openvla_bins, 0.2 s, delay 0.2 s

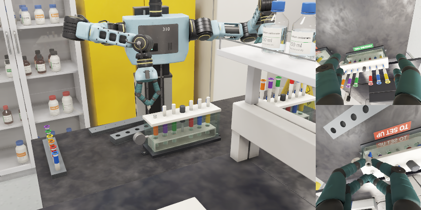R -34 -10 1175, 10 99 14, 99 -12 13, 6, tips 19 -11 129, 19 11 130, -19 5 128, -19 -5 128. L 499 -232 1396, 7 99 12, 98 -9 16, 112, tips 19 66 131, 19 -66 131, -19 -66 131, -19 66 131. Base. Camera 615, -3 -93 -38

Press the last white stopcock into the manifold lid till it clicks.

137 128 113 127 91 112 0 128 128 128 128 128 128 128 128 128 128 128 128 128 128 128 128 128 128 255 128 128 128 128 128 128 128 128 128 128 128 128 128 128 128
